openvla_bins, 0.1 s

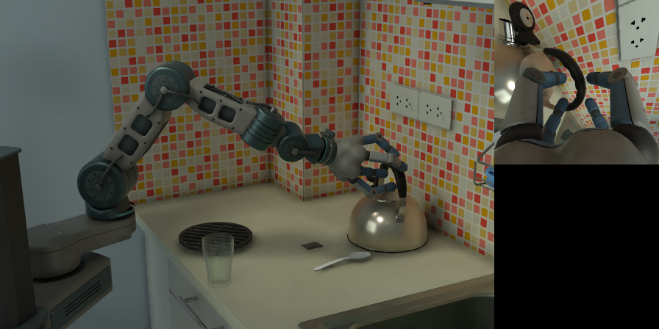R 330 12 1710, 91 24 35, 40 -20 -90, 55, tips 0 -37 158, 37 0 158, 0 37 158, -37 0 158. Camera 1589, -3 -96 -28

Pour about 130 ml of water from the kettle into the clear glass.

136 130 131 130 128 130 88 128 128 128 128 128 128 128 128 128 128 128 128
